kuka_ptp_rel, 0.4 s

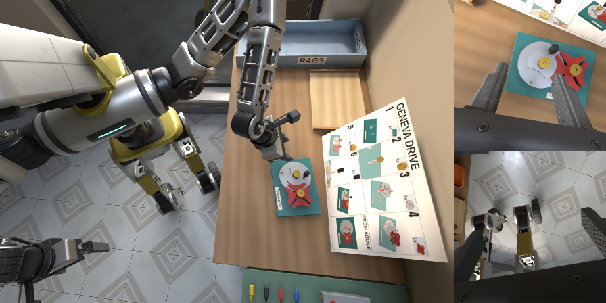R joints 104 59 -89 125 -76 97 -113, 344 -211 235, 0 0 -100, 0 -100 0, 110. L joints -4 131 -7 140 79 -69 -53, 308 413 208, 18 51 -84, 94 -35 -1, 51. Torso joints 408. Base. Camera 497 197 824, -39 8 -92, 42 90 -10

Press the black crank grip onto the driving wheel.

END
